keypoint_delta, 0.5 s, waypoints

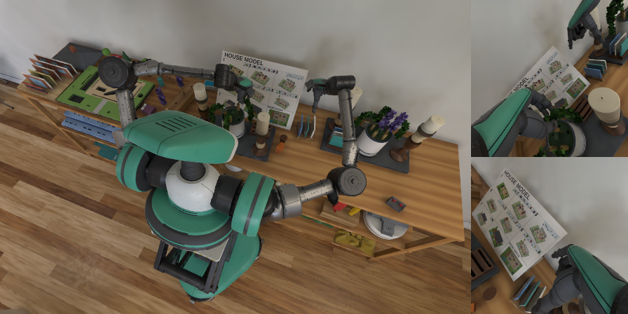R 306 783 719, -10 99 0, -5 0 100, 72, tips 15 -12 123, 15 106 124, 6 43 75, -10 40 66, -21 39 60. L 16 743 687, 0 100 0, -58 0 -81, 15, tips 16 -38 124, 22 -69 127, 3 -68 126, -10 -40 66, -22 -39 59. Base. Camera 1815, -2 87 49, 100 2 0

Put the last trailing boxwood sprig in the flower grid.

R499500500501500505501500496t500501500i500500500m500500500r500500499l499500499 L499507500512500511494500488t500494498i500504499m500503499r500500500l500500500 B500500500
